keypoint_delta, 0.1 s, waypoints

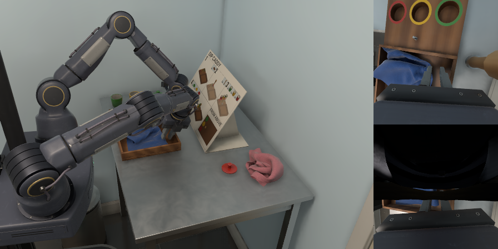R -64 857 1181, -36 92 17, 88 27 39, 20. L -97 858 1282, -36 92 18, 88 27 38, 20. Base. Camera 900, 1 56 83, 100 -2 0

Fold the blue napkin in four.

R493440487528515497531507494 L489439503531507491528515494 B500500500
